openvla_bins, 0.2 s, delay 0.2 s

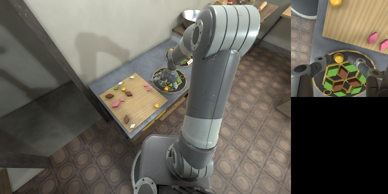R 156 -77 875, -4 51 86, -82 -50 26, 44, tips 0 -35 176, 30 122 159, 0 33 178, -30 122 159. Camera 783, 0 -54 -84

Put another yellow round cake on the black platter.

110 158 113 128 142 150 75 128 128 128 128 128 128 128 128 128 128 129 127
